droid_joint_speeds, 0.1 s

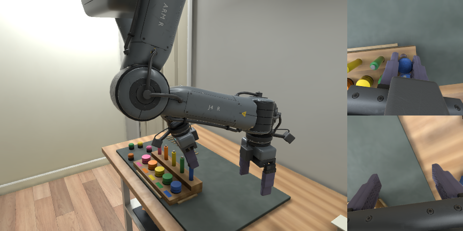R joints -28 3 13 107 -38 -76 -137, 247 -294 125, 2 0 -100, -26 -97 0, 94. L joints 19 6 -106 89 15 -78 77, 157 -108 122, 32 -8 -94, -26 -96 0, 26. Torso joints 758. Base. Camera -260 -663 527, 50 80 -32, 85 -53 -1

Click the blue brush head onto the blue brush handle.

[0.02, 0.00, 0.01, 0.00, 0.00, -0.01, 0.00, 0.00, 0.03, -0.02, 0.07, 0.17, -0.01, -0.18, -0.05, 0.99, 0.000, 0.000, 0.000, 0.00]
